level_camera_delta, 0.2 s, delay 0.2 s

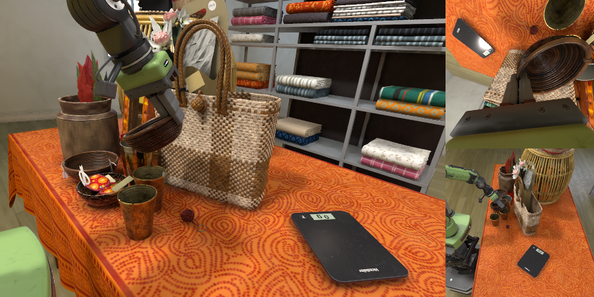R -91 128 508, 44 83 35, -89 34 32, 7. Camera 405, 2 35 94, 100 -6 0

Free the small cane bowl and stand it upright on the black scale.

R589517454505534511493
